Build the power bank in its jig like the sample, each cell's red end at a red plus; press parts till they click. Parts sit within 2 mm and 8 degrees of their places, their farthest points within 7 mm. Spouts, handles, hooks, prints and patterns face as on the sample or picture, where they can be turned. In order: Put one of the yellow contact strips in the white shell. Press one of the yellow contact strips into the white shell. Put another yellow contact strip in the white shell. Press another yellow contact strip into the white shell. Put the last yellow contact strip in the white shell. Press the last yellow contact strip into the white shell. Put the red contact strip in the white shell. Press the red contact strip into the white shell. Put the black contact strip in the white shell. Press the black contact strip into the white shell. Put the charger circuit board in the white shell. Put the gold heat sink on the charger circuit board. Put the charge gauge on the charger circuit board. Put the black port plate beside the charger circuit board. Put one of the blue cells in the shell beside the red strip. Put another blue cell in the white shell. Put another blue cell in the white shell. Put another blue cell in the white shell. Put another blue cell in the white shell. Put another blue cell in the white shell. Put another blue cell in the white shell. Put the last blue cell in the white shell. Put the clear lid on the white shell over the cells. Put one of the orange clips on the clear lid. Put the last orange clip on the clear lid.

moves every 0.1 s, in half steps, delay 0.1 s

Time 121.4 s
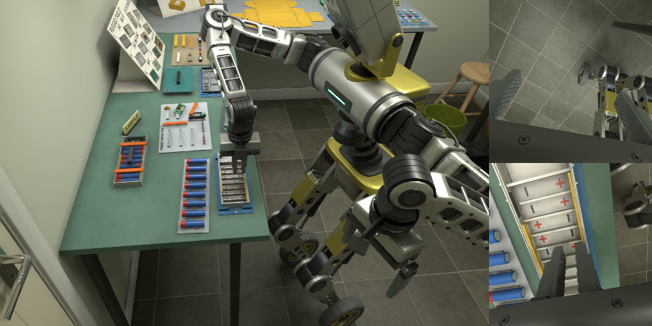C543 R498687446500600500599500511014e482605507 L559644339500600500454500589110e623621334

R438504601e521508613
R437502603e531512612
R435502603502498500500e538516605
R438504601e541530596
R438504599500498500500e546540590
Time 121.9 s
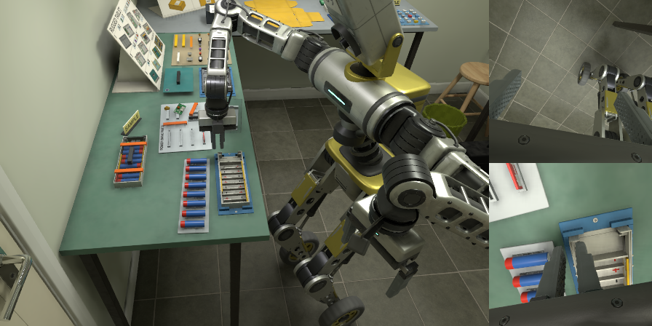C543 R481688474500600500599500513014e489608539 L559644339500600500454500589110e623621334

R442504596
R455502573
R470500547
R485500520
R495500505502500500500
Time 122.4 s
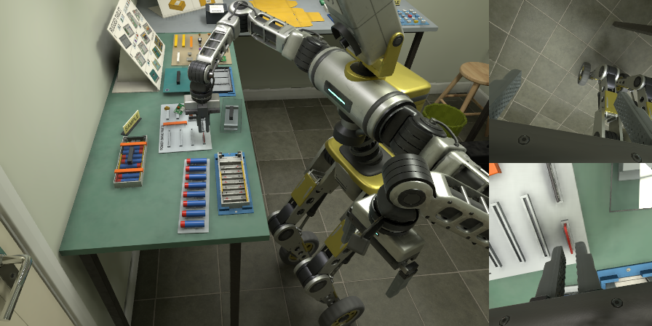C543 R469689494500600499599500513014e500615557 L559644339500600500454500589110e623621334

hold
hold
R500518500
R500534500500498500500
R500532498
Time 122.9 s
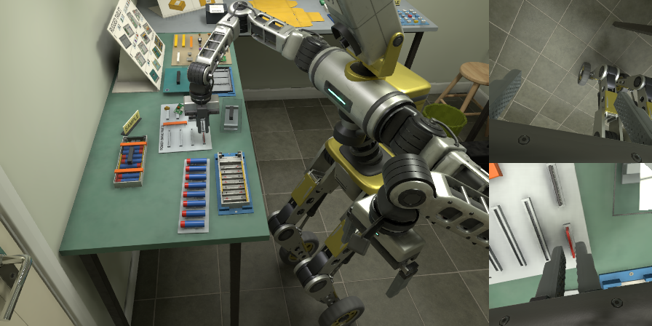C543 R469692494500600500599500514014e499616556 L559644339500600500454500589110e623621334

R500522498
R500512500
hold
hold
R500500500500500500486
